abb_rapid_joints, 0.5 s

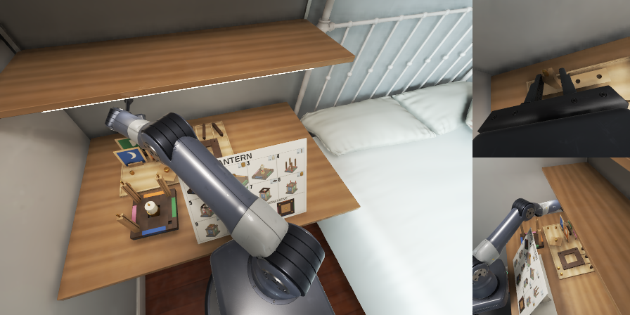R joints -35 73 33 -37 40 56, 756 377 125, 70 2 -71, 1 -100 -1, 34. Torso joints 468. Base. Camera 13 134 735, 58 -17 -80, -28 -96 0
MoveAbsJ [-34.7,73.2,33.0,-36.9,40.2,55.6], vmax, fine, tool0;
g_MoveTo 34.1;
Set_torso [467.8];
Set_base [0.0,0.0,0.0];

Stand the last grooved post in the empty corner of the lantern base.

MoveAbsJ [-34.6,73.1,33.3,-36.9,39.8,55.8], vmax, fine, tool0;
g_MoveTo 0.3;
Set_base [-0.1,0.1,0.0];
